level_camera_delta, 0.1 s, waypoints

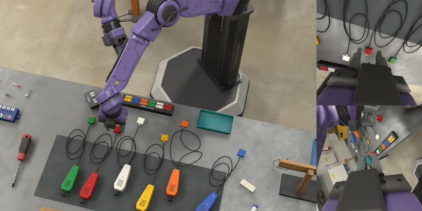R -151 1570 1068, 34 59 -74, -38 80 46, 20. L -192 1705 876, 0 100 0, -99 0 15, 44. Camera 1755, -2 87 49, 100 2 0

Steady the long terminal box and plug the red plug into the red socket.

R500500500 L500500500500500500500
